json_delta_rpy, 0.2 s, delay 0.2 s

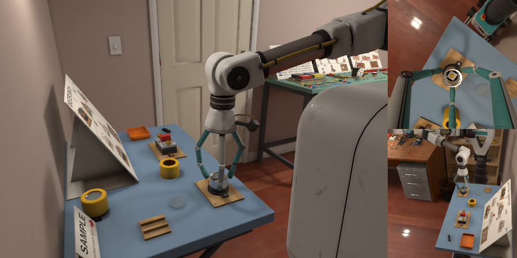R 524 -29 41, 1 1 -100, -21 98 1, 59, tips 0 -36 199, 31 18 200, -31 18 200. Base. Camera -35 200 427, 89 -26 -37, -28 -96 -1

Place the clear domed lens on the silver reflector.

{"arm": {"position": {"x": -0.9, "y": 8.1, "z": 20.2}, "rotation": {"roll": -0.4, "pitch": 0.0, "yaw": 3.6}}}
